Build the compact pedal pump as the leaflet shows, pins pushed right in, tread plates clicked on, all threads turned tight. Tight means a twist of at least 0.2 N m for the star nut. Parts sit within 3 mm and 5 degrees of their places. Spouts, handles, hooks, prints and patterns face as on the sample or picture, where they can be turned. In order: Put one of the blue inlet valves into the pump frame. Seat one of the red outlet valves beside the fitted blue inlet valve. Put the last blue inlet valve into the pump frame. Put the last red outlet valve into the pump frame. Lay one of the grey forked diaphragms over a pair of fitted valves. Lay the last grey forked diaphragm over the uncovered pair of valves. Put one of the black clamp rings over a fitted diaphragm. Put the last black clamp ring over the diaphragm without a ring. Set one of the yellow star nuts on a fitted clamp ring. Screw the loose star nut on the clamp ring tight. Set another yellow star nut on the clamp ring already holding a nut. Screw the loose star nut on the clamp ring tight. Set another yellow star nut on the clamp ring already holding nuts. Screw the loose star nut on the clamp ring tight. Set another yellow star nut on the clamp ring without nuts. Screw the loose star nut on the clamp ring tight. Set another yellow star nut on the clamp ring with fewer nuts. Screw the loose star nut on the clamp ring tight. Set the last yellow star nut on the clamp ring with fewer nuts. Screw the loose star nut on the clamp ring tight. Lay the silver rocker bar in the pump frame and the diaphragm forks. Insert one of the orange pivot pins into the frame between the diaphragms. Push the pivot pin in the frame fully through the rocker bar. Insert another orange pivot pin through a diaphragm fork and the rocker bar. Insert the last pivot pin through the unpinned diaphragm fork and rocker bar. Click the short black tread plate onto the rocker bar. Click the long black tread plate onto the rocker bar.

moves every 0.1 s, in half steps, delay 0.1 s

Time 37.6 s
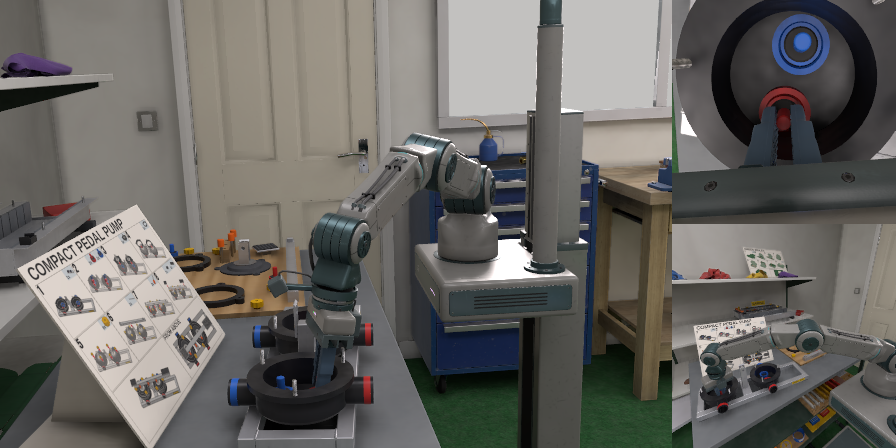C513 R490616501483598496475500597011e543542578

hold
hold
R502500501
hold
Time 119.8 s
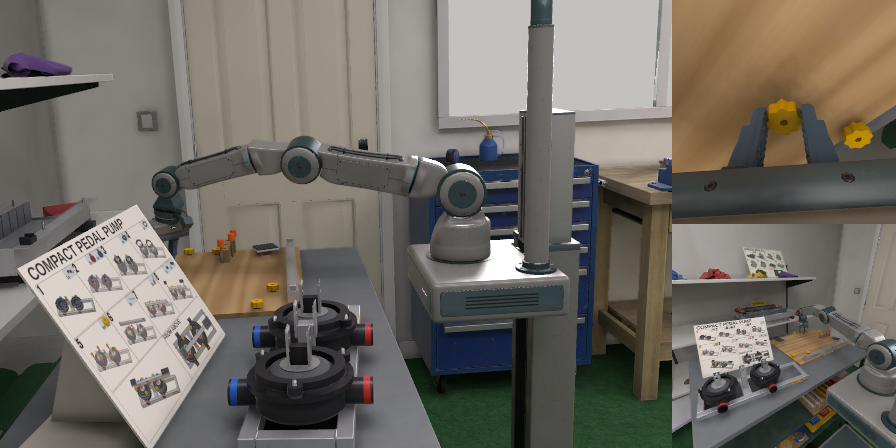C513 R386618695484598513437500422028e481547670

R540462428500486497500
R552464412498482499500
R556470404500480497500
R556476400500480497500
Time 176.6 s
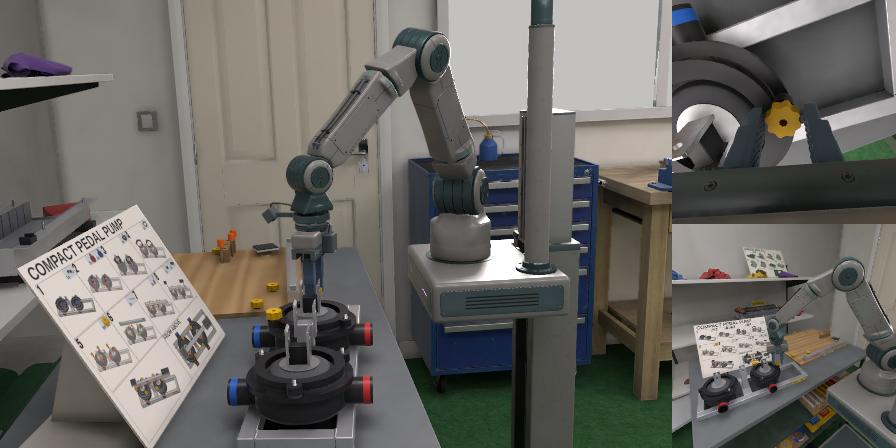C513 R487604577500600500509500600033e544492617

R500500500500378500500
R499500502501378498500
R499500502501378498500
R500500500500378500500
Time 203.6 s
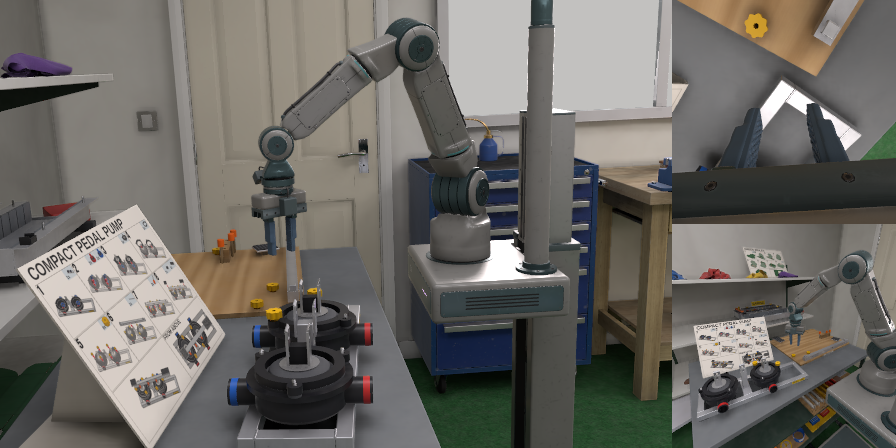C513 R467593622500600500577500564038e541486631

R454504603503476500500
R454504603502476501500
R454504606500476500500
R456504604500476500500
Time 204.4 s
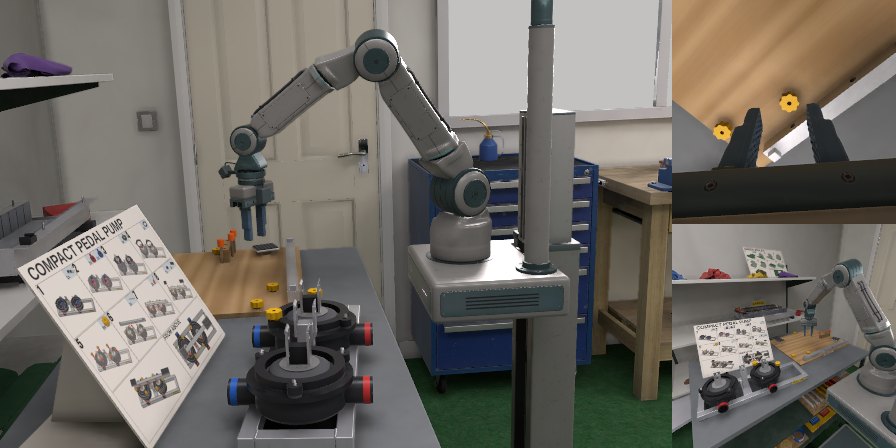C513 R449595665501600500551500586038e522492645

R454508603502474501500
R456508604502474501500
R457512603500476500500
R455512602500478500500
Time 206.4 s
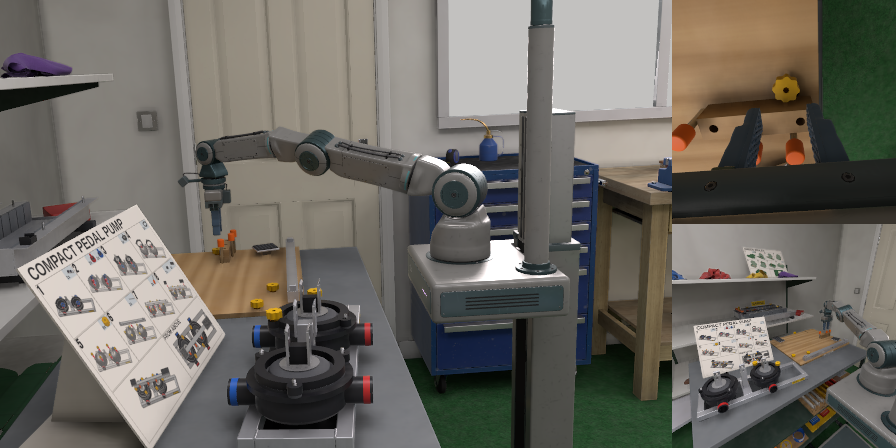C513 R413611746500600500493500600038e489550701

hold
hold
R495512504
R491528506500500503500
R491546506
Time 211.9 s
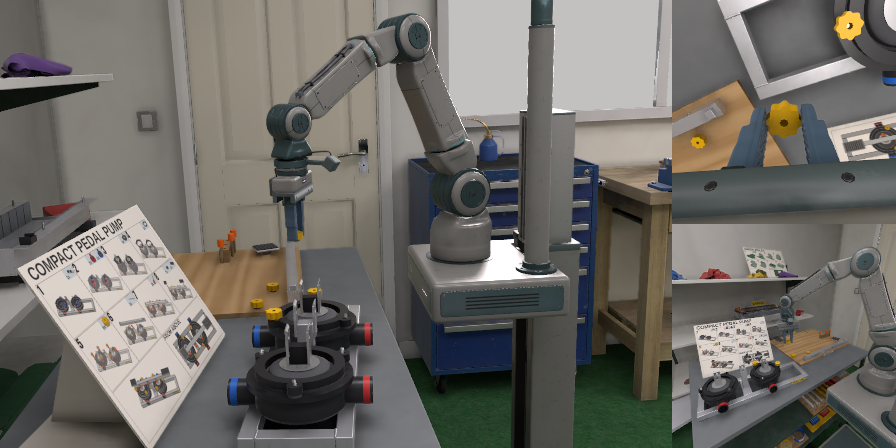C513 R481581593502600503481503402028e539483645

R547498395498448499500
R549500394498448499500
R550506395498450499500
R549512396500452497500
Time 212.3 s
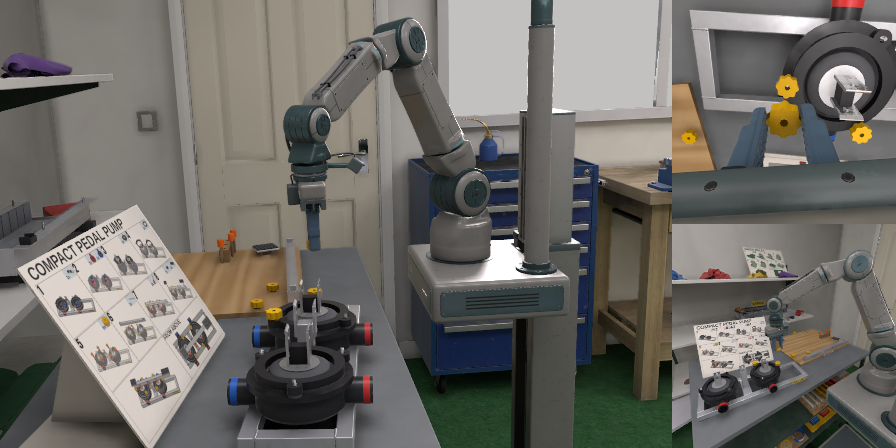C513 R491581572502600503518502402028e536487636

R548522398500454497500
R544534403498456499500
R537552422498462499500
R527562445498468499500
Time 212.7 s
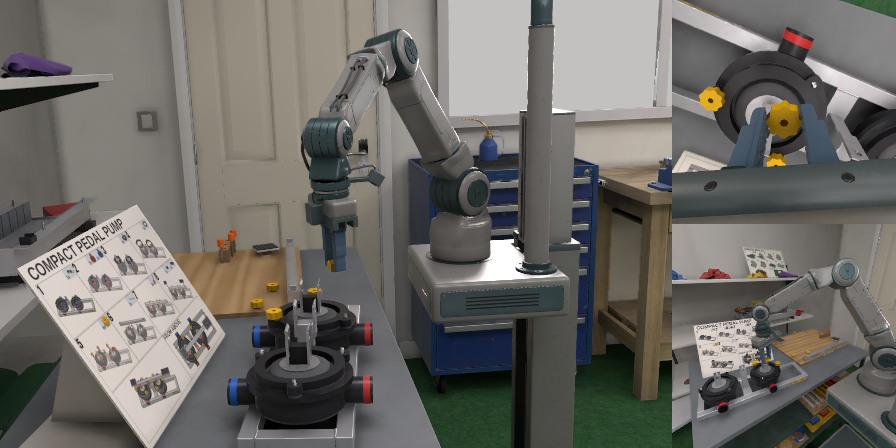C513 R500588552502600503548502412028e530494625

R515558471498476499500
R504542488498484499500
R501522498
hold
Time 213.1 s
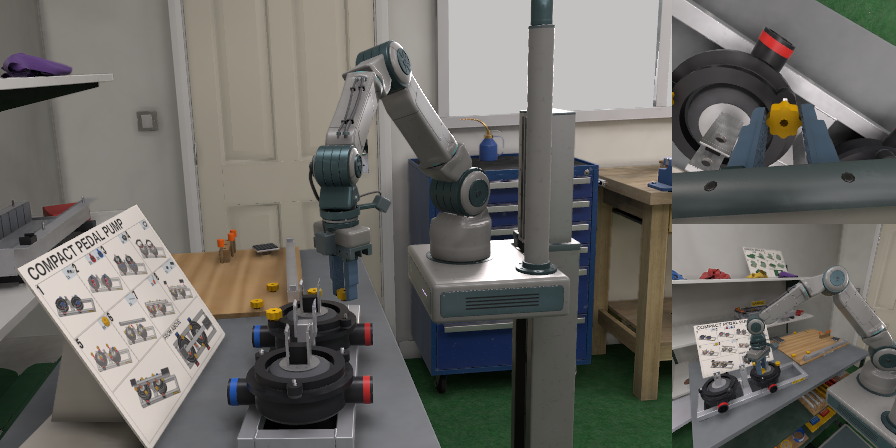C513 R502597548503600503558501419028e526499620

R500500500499500502500
hold
hold
R500510500
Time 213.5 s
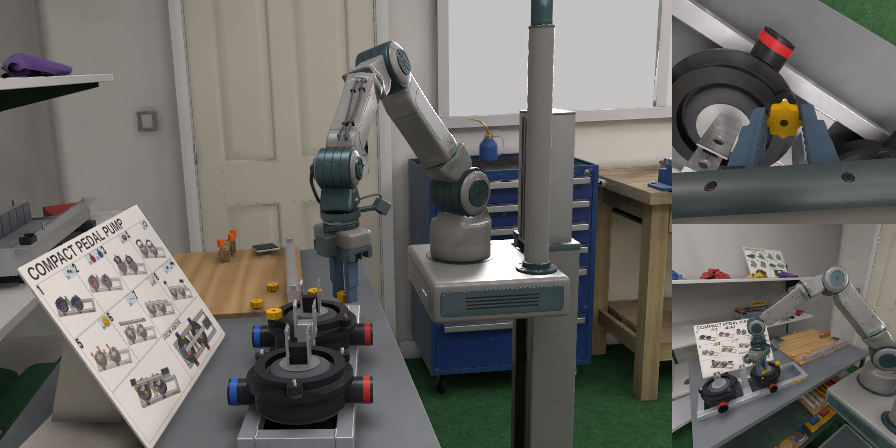C513 R502597548502600503559501419028e527499620

R500522500500500497500e497506490
R500526500
R500520500
R500514503
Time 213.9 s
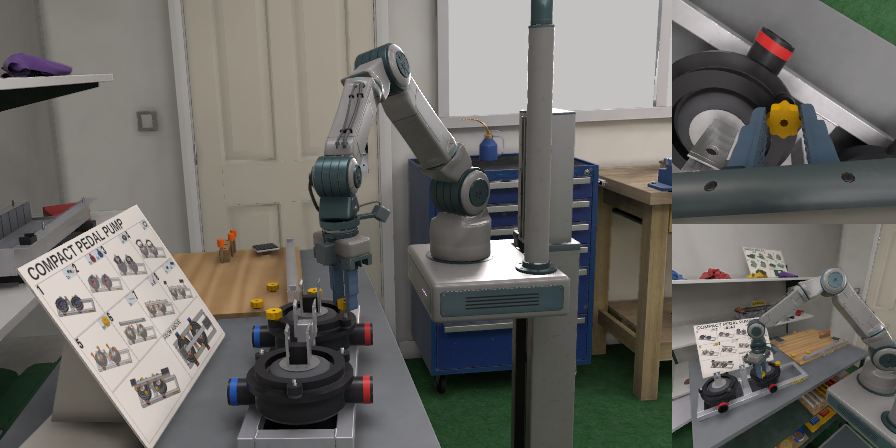C513 R502602548503600502559500419028e526500619

R499512502
R500510500
R500508500
hold
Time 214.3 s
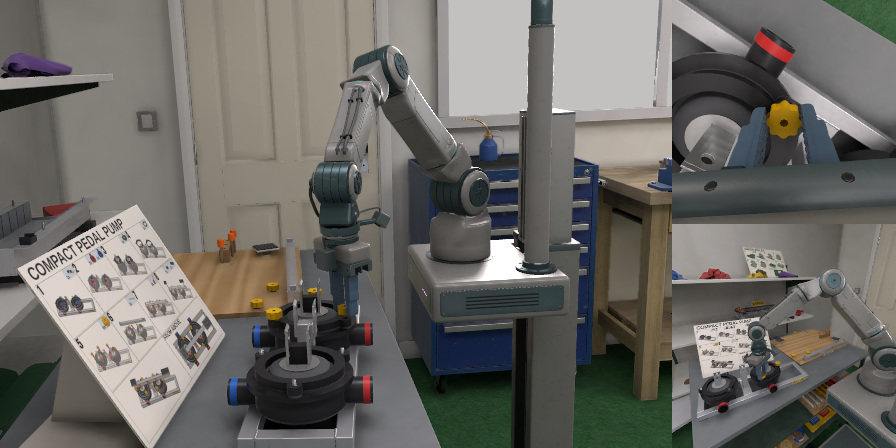C513 R502604548503600502559500419028e525501618

hold
R502502501502548501500
R502502501503596502500
R502502501503620502500
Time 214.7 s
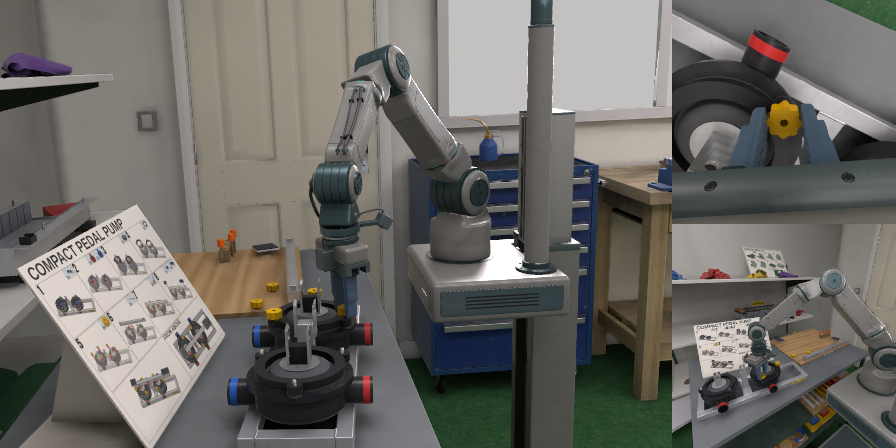C513 R502604548503600502530501405028e528500617

R502502501506622502500
R502502501506624502500
R500502503508624503500
R500502503507622500500
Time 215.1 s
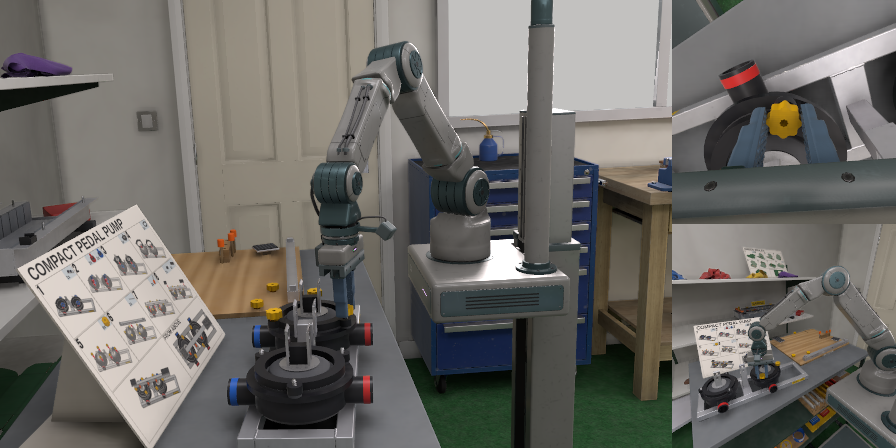C513 R502604548502600501446502416028e534498614

R503502502507622500500e535500474
R503502502506622499500
R503502502506624499500
R503502502506624499500
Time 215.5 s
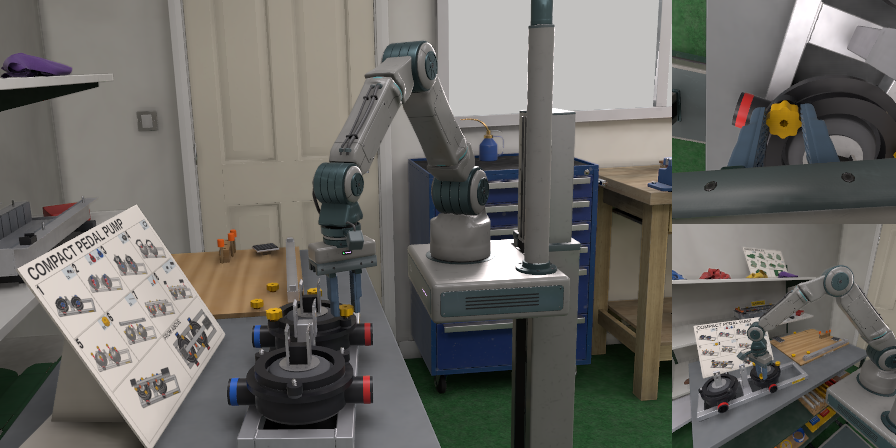C513 R502604548502600501401502487028e540498610

R503502502506622499500
R503502502504622501500
R503502502504622501500e534506475
R505502504506624502500
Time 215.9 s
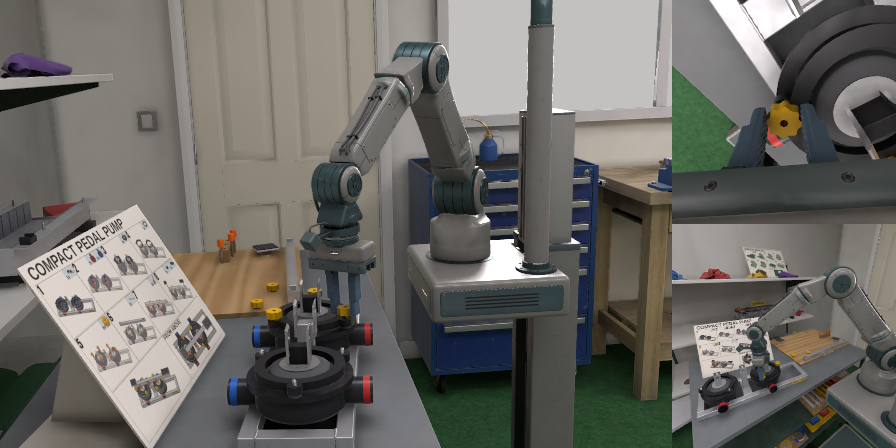C513 R502604548503600501426502567028e546498606

R505502504506624502500
R505502504506622502500
R505502504506622502500
R506502502507622500500
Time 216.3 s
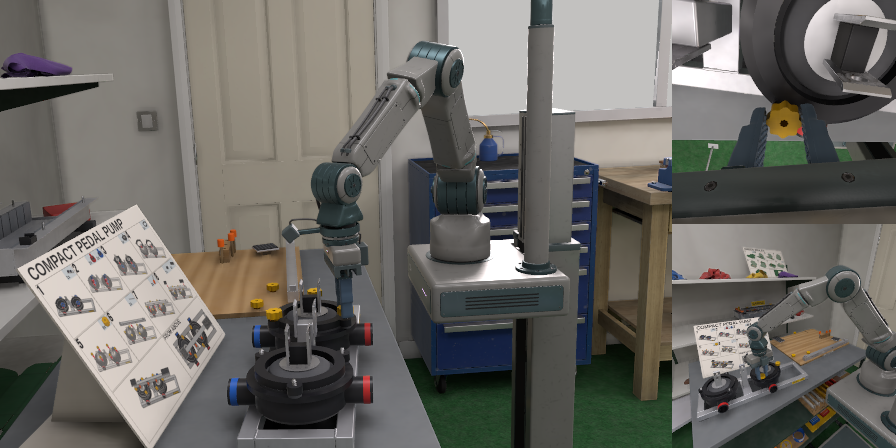C513 R501604548502600501504499600028e552499602

R506502502507622500500
R506502502507622500500e536518470
R506502502507622500500
R506502502506624499500
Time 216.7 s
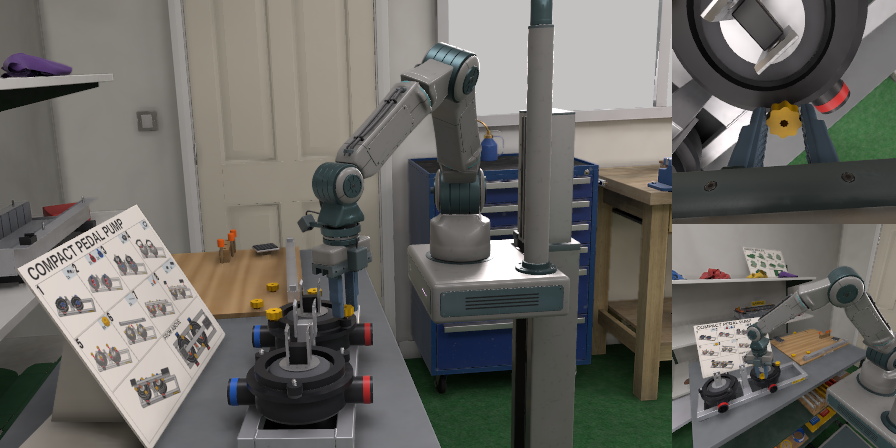C513 R501604548502600501579498561028e559502597

R506502502506624499500
R506502502506622499500
R506502502506622499500e533528470
R506502502504622501500
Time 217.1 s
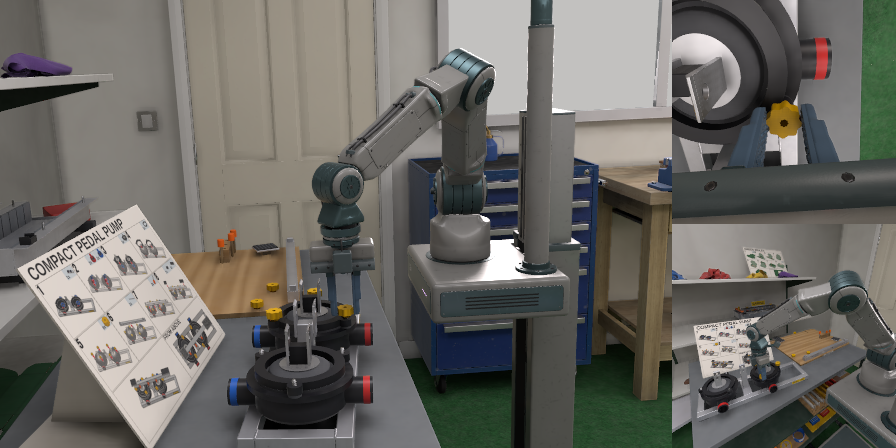C513 R501604548502600502598498478028e565506592

R506502502504614501500
R506502502504574501500
R506500502504530501500
hold
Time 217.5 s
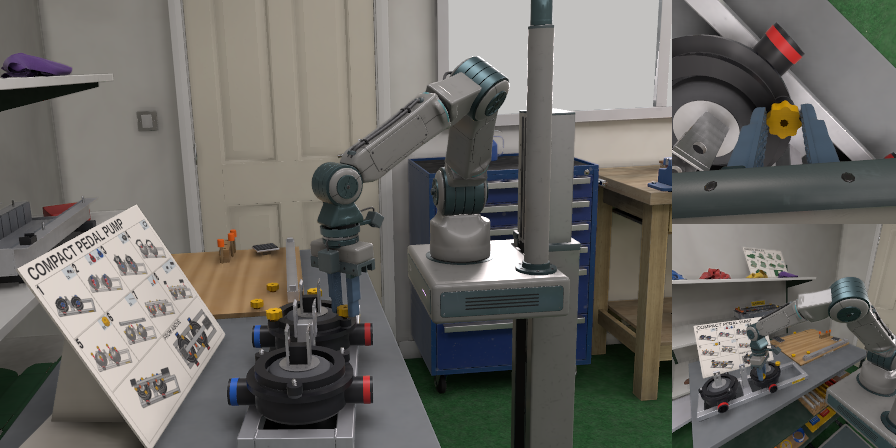C513 R501604548502600501572499430028e569509589

hold
R506500502503498500510
R506500502503498500505
hold
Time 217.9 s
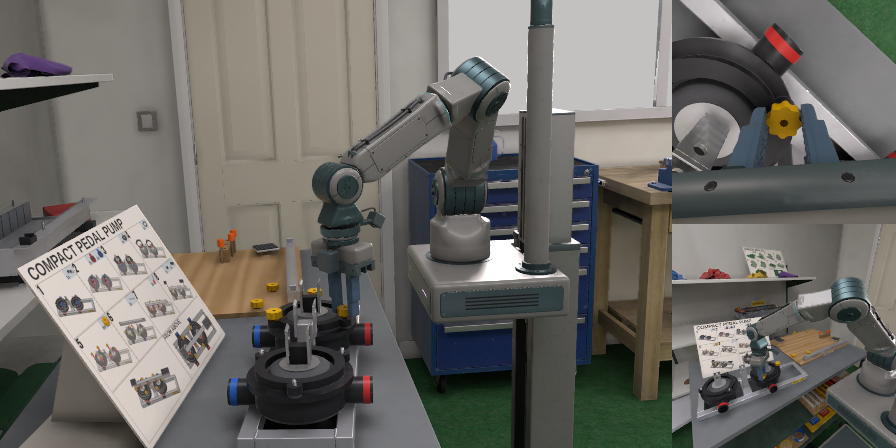C513 R502604548503600501572499430033e570509589

R500502500503500500500
R500502500501492498500
R500500500500452497500
R500498500497408498500
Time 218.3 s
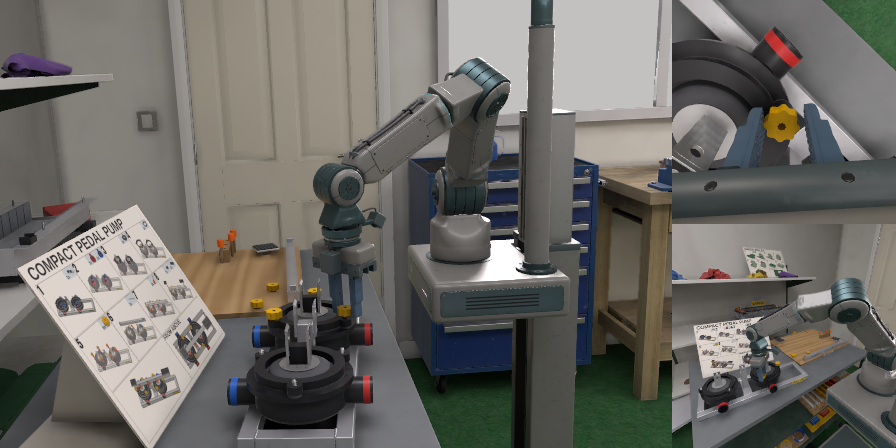C513 R502604548503600503580499440033e568509589

R498498499497384498500
R501498498495380496500e473478522
R501498498495380496500
R501498498495380496500
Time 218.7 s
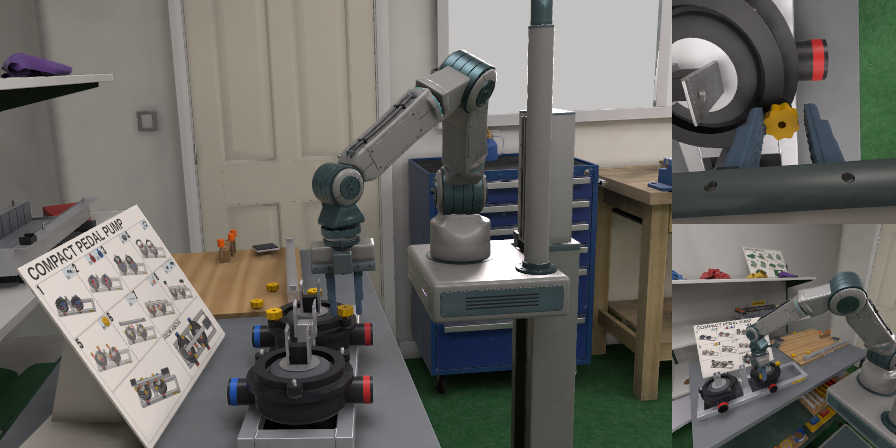C513 R502604548503600503598497519033e563504594

R500498500497380498500
R500498500497380498500
R500500500495380496500
R502500501496380495500
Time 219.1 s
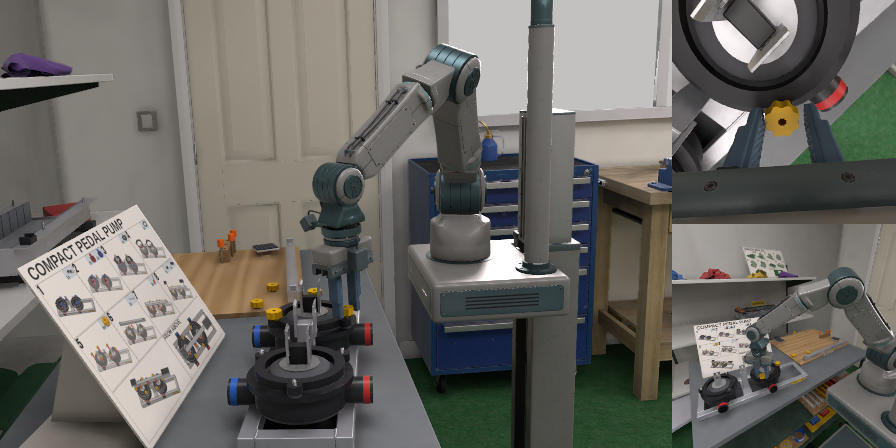C513 R502604548503600503550496586033e556501599

R500500500497380498500e474492518
R500498500497380498500
R500500500497380498500
R499498502497380498500
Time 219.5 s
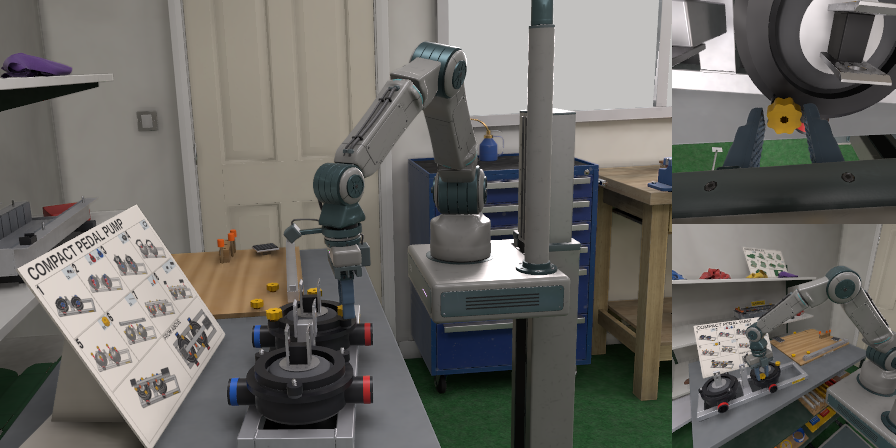C513 R502604548503600503468498595033e550499603

R499498502497380498500
R500498500497380498500
R500500500498380496500
R499500502498380496500e476500515
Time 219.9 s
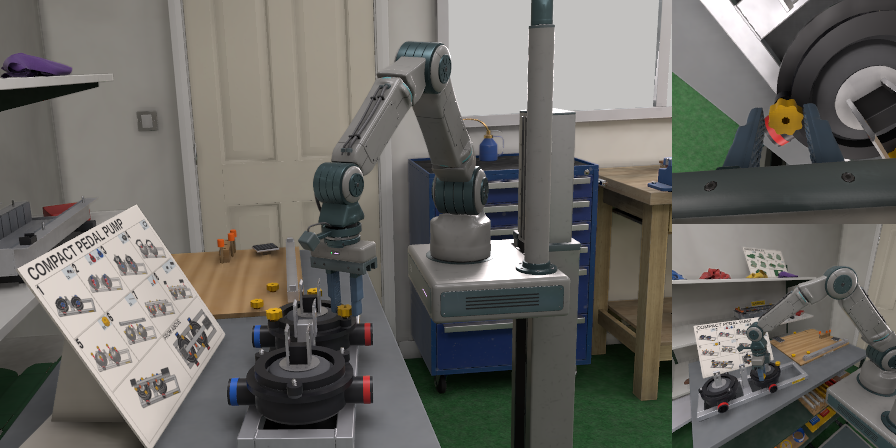C513 R502604548503600503407502538033e544498607

R499500502497380498500
R500500500497380498500
R500500500497380498500
R500500500497380498500
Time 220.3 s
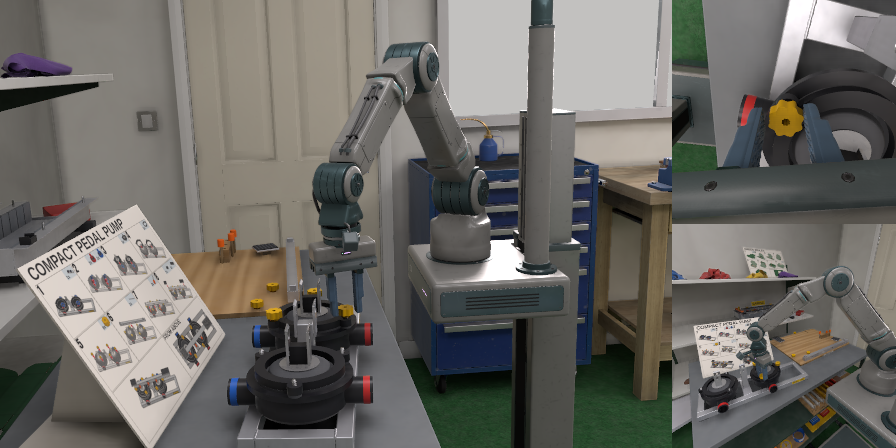C513 R502604548503600503411504455033e538498611

R500500500497380498500
R499500502497380498500
R499500502497380498500
R500500500497388498500
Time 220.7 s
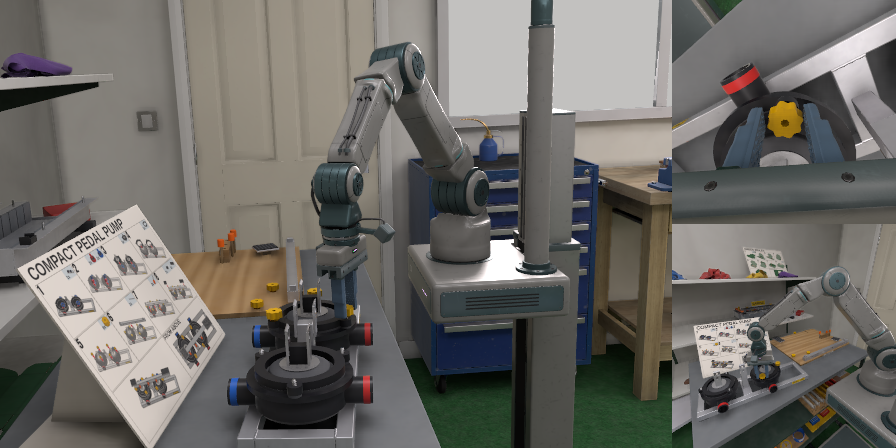C513 R502604548503600503476503403033e532499615

R500498500498428499500e487502507
R500498500498472499467
hold
hold
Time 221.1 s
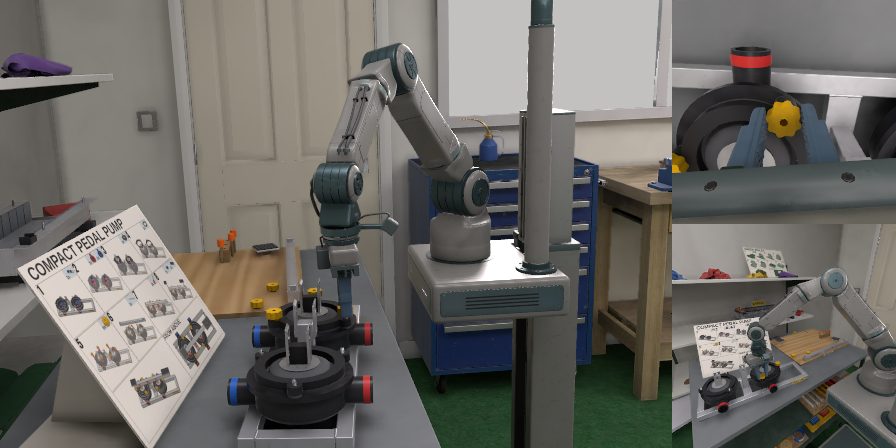C513 R502604548503600503508502400029e530499616

R502500501500500500500
R502500501500508500500
R502500501500548500500
R502500501502592501500
R502500501503616502500
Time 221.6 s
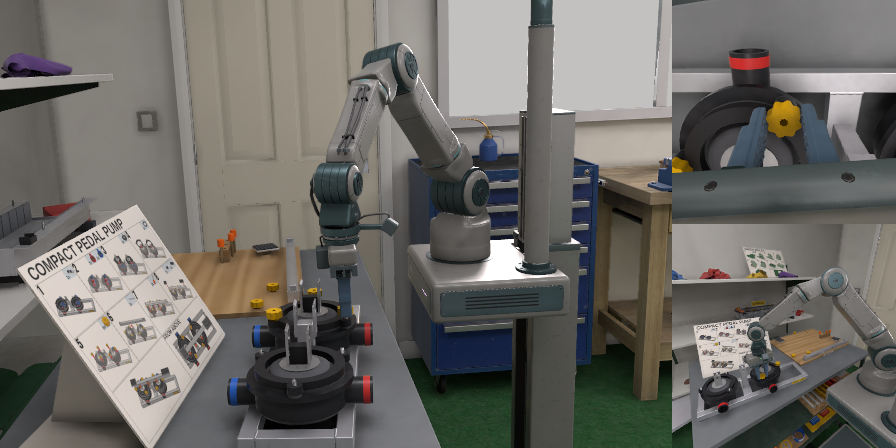C513 R502604548503600502487503401029e532499615

R502500501505620504500
R502500501506620502500
R502500501504620501500e534498475
R503500502504620501500
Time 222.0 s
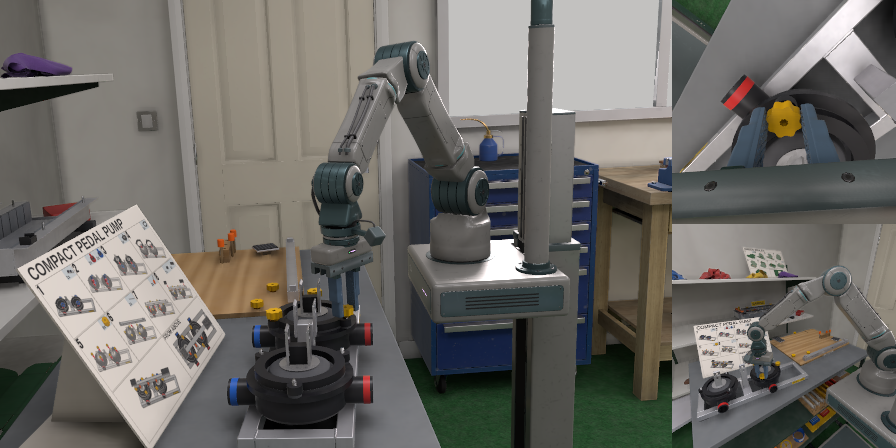C513 R502604548503600502417503445029e538498611

R503500502504620501500
R503500502504620501500
R503500502504620501500
R503500502506620502500
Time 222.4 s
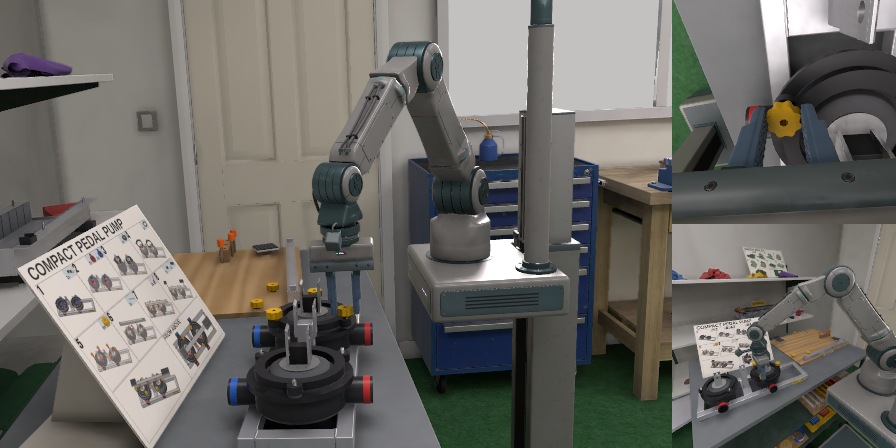C513 R502604548503600501404502526029e544498608

R503500502506622502500
R503500502506622502500e534508475
R505500504506620502500
R505500504506620502500
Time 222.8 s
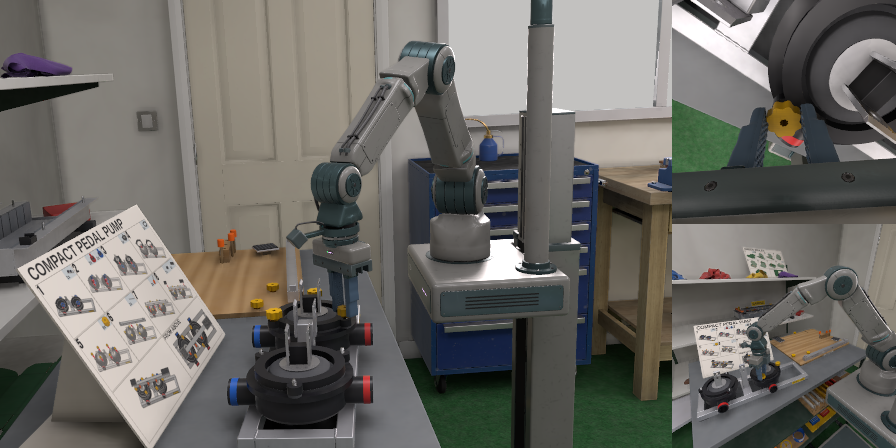C513 R501604548503600501457500590029e550499604

R506502502506620502500
R506502502507620500500
R506502502507620500500e535516471
R506502502507620500500
